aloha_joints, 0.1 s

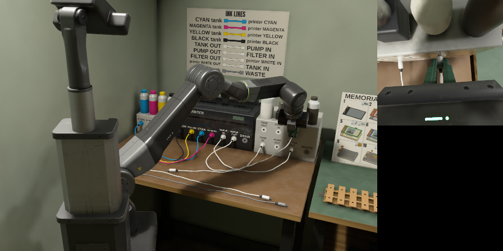R joints 59 59 34 18 64 -39, 466 -673 125, 44 -19 -88, -41 -91 0, 11. Torso joints 365. Camera -968 -225 737, 93 -1 -37, -1 -100 0
[1.025, 1.028, 0.597, 0.308, 1.116, -0.685, 0.10, 0.365]

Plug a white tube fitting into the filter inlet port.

[1.021, 1.037, 0.582, 0.313, 1.100, -0.681, 0.00, 0.365]
